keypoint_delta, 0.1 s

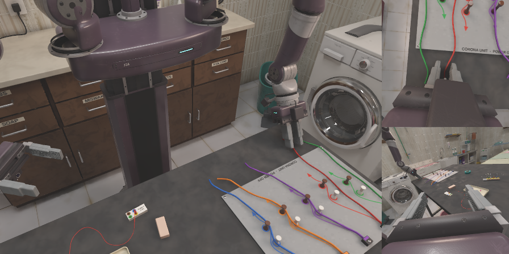R -327 481 400, 99 7 -16, -16 2 -99, 94. L 323 598 615, 22 84 -49, -91 0 -40, 26. Base. Camera 1475, 0 66 75, 100 0 0

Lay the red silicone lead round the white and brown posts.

R500500500 L499501501499501499500501499 B500500500
